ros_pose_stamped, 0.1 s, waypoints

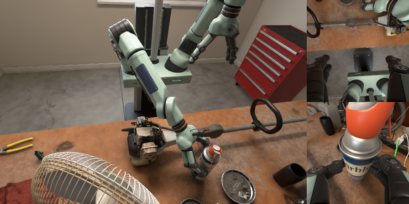R 849 22 123, 60 50 -62, 64 -77 0, 59, tips 0 -42 176, 15 39 178, -15 40 178. L 527 111 406, 0 -1 -100, -1 -100 1, 152, tips 0 92 177, 15 -91 178, -15 -91 178. Camera 1077 -296 756, -67 20 -71, 21 97 8
right_pose: {position: {x: 0.8493, y: 0.0220, z: 0.1232}, orientation: {x: -0.845, y: -0.309, z: -0.411, w: 0.148}}
right_gripper: {position: 0.0585}
right_thumb: {thumb_x: 0.0000, thumb_y: -0.0418, thumb_z: 0.1764}
right_index: {index_x: 0.0152, index_y: 0.0388, index_z: 0.1779}
right_middle: {middle_x: -0.0152, middle_y: 0.0397, middle_z: 0.1782}
left_pose: {position: {x: 0.5271, y: 0.1111, z: 0.4064}, orientation: {x: 1.000, y: -0.003, z: 0.000, w: 0.003}}
left_gripper: {position: 0.1523}
left_thumb: {thumb_x: 0.0000, thumb_y: 0.0921, thumb_z: 0.1765}
left_index: {index_x: 0.0152, index_y: -0.0906, index_z: 0.1780}
left_middle: {middle_x: -0.0152, middle_y: -0.0906, middle_z: 0.1780}

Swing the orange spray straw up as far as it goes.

right_pose: {position: {x: 0.8340, y: 0.0164, z: 0.1717}, orientation: {x: -0.845, y: -0.308, z: -0.411, w: 0.148}}
right_gripper: {position: 0.0447}
right_thumb: {thumb_x: 0.0000, thumb_y: -0.0189, thumb_z: 0.1705}
right_index: {index_x: 0.0152, index_y: 0.0201, index_z: 0.1739}
right_middle: {middle_x: -0.0152, middle_y: 0.0200, middle_z: 0.1741}
left_pose: {position: {x: 0.5681, y: 0.1188, z: 0.4110}, orientation: {x: 0.994, y: -0.069, z: 0.015, w: 0.079}}
